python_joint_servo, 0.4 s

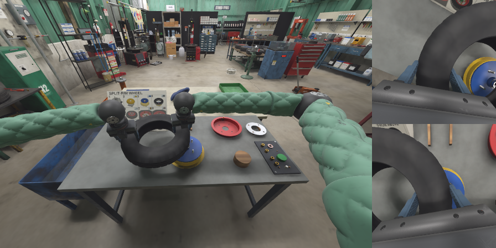R joints 86 34 -89 122 -111 87 -103, 661 -4 970, 29 5 -96, 19 -98 0, 73. L joints 82 64 -85 135 -111 89 83, 603 267 970, 28 7 -96, 21 -98 -1, 73. Torso joints 656. Base. Camera 150 -1 1426, 77 -4 -63, -5 -100 0
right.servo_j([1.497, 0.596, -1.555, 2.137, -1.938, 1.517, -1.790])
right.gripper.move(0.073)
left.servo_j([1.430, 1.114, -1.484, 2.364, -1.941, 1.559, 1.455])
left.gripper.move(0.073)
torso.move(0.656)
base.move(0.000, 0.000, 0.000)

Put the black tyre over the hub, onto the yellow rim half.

right.servo_j([1.493, 0.781, -1.548, 2.206, -1.921, 1.471, -1.908])
right.gripper.move(0.063)
left.servo_j([1.446, 0.928, -1.505, 2.355, -1.953, 1.612, 1.618])
left.gripper.move(0.063)
